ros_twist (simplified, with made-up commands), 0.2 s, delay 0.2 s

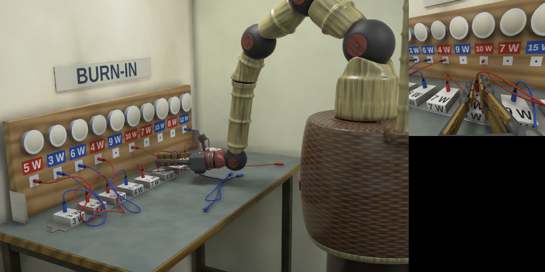R 690 -322 847, 99 -12 -8, -11 -99 2, 10. Base. Camera 238 1284 1309, 17 -96 -22, -98 -17 -3

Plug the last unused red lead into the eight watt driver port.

twist: {linear: {x: -0.005, y: 0.003, z: -0.027}, angular: {x: -0.02, y: 0.03, z: -0.04}}
gripper: {position: 0.000}
cmd_vel: {linear: {x: 0.000, y: 0.000}, angular: {z: 0.00}}
